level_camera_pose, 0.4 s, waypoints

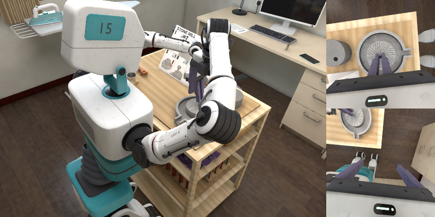R 167 559 707, 0 100 0, 60 0 -80, 128. L 217 808 1026, 17 96 -20, -75 -1 -66, 11. Base. Camera 1780, 2 65 76, 100 -4 0
R542640427500600500560500420128 L554702507517596480425499434011 B500500500

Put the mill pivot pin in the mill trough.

L554708507517596480425499434000
